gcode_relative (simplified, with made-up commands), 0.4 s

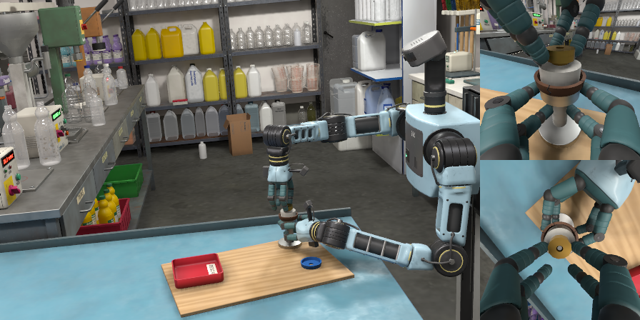R 538 52 144, 0 0 -100, 34 94 0, 29, tips 18 -23 131, 19 22 131, -19 19 131, -19 -19 131. L 517 64 75, 54 -82 -18, -84 -54 -1, 45, tips 19 31 130, 19 -31 131, -19 -16 130, -19 16 130. Base. Camera 582 1732 771, 4 -96 -27, -100 -2 -8

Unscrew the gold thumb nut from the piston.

T1 G91 G1 X-1.4 Y13.9 Z0.4 A0.0 B0.1 C43.8 S10.9
T1 M100 (thumb) 0.0 6.8 -1.3
T1 M100 (index) 0.0 -11.5 -3.0
T1 M100 (middle) 0.0 -7.9 -3.0
T1 M100 (ring) 0.0 7.9 -3.0
T2 G91 G1 X0.0 Y0.0 Z0.0 A0.0 B0.0 C0.0 S30.5
